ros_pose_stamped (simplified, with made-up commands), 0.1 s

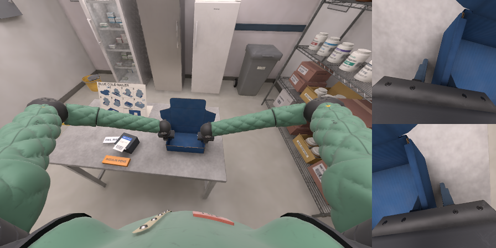R 659 -142 20, 28 -6 -96, -9 -100 3, 30. L 680 136 19, 26 -1 -96, -8 -100 -1, 31. Base. Head 0 49. Camera 133 1 813, 66 0 -75, 0 -100 0
right_pose: {position: {x: 0.6585, y: -0.1418, z: 0.0197}, orientation: {x: 0.989, y: -0.044, z: 0.141, w: 0.022}}
right_gripper: {position: 0.0299}
left_pose: {position: {x: 0.6804, y: 0.1362, z: 0.0191}, orientation: {x: -0.990, y: 0.039, z: -0.133, w: 0.001}}
left_gripper: {position: 0.0305}
base: {forward: 0.0000, left: 0.0000, turn_left: 0.000}
head: {pan: -0.001, tilt: 0.849}

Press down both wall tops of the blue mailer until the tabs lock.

right_pose: {position: {x: 0.6627, y: -0.1420, z: 0.0025}, orientation: {x: 0.986, y: -0.045, z: 0.156, w: 0.025}}
left_pose: {position: {x: 0.6793, y: 0.1365, z: 0.0029}, orientation: {x: -0.987, y: 0.038, z: -0.156, w: 0.012}}
head: {pan: 0.002, tilt: 0.849}
